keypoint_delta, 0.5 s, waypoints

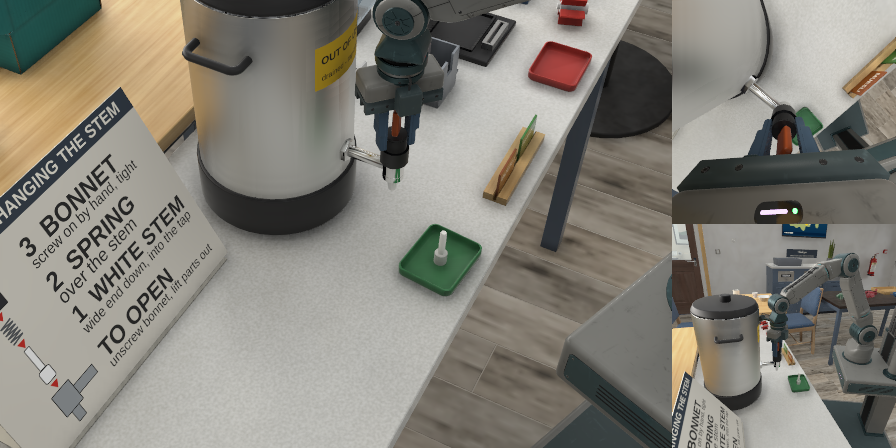R 91 923 1021, 0 100 0, 95 0 31, 31. Camera 1105, 1 73 68, 100 -1 0

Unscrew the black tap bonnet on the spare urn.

R500500500544500474458500525
